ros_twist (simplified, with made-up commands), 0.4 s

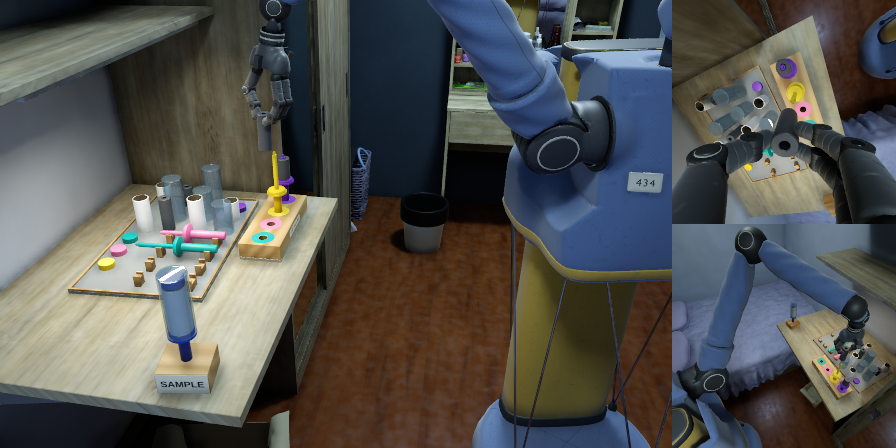R -205 -867 1195, 1 -18 -98, 61 78 -13, 24, tips 0 -24 176, 15 22 178, -15 23 178. Base. Camera 1242 -714 1658, -88 1 -48, 3 100 -2

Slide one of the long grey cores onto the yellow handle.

twist: {linear: {x: -0.010, y: 0.007, z: 0.000}, angular: {x: 0.01, y: 0.00, z: -0.03}}
gripper: {position: 0.010}
thumb: {thumb_x: 0.000, thumb_y: 0.000, thumb_z: 0.000}
index: {index_x: 0.000, index_y: 0.000, index_z: 0.000}
middle: {middle_x: 0.000, middle_y: 0.000, middle_z: 0.000}
cmd_vel: {linear: {x: 0.000, y: 0.000}, angular: {z: 0.000}}
